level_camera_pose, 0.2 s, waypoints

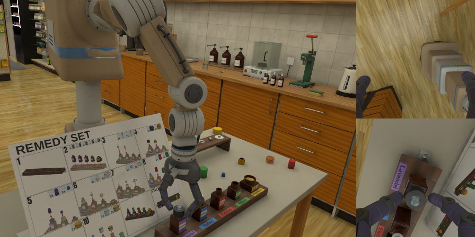R 32 457 619, 0 100 1, -88 0 47, 36, tips 0 -26 146, 0 26 146. L -191 129 1588, 0 100 0, 47 0 -88, 126, tips 0 75 146, 0 -74 147. Base. Camera 547, 2 33 94, 100 -6 0
R508614405500600501412500547036t500500500i500500500 L452532647500600500547500412126t500500500i500500500 B500500500

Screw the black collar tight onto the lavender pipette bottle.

R508614405500600500400500508027t500505500i500496500
